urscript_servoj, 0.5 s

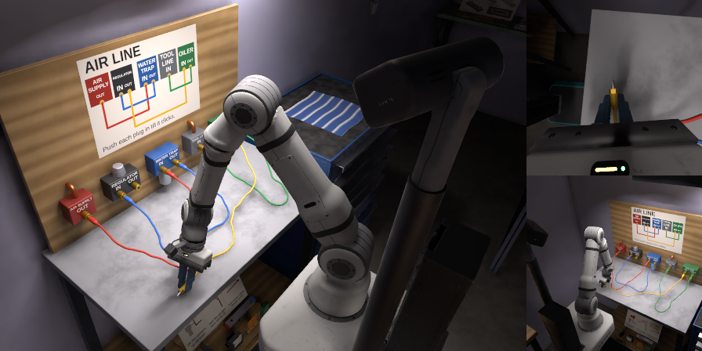R joints -16 32 131 56 25 -136, 421 181 26, -6 34 -94, 99 16 0, 13. Torso joints 590. Base. Camera -149 662 975, 45 -65 -61, -80 -60 5
servoj([-0.2737, 0.5571, 2.2897, 0.9700, 0.4314, -2.3794])
rq_move(226)
set_torso([0.590])
set_base([0.000, 0.000, 0.0000])

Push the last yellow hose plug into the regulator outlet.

servoj([-0.2480, 0.3743, 2.3153, 0.8488, 0.4328, -1.9141])
rq_move(254)
set_base([0.000, 0.000, -0.0002])
